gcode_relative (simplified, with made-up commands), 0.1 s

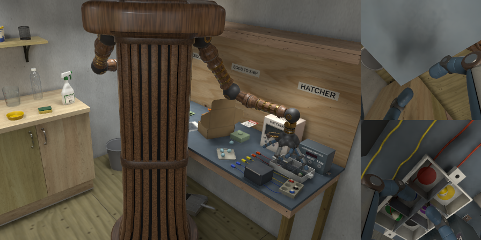R -96 -756 911, 0 -1 -100, 54 -84 0, 32, tips 0 -26 163, 146 0 158, 0 25 163, -146 0 157. L 729 89 1019, 0 -1 -100, -67 -74 1, 46, tips 0 32 163, 144 0 159, 0 -33 163, -146 0 157. Base. Camera -1605 -22 1858, 91 -7 -42, -6 -100 3

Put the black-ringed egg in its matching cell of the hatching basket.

T1 G91 G1 X-23.9 Y2.7 Z-1.1 A0.0 B-0.1 C-2.6 S31.6
T2 G91 G1 X-0.3 Y0.1 Z0.2
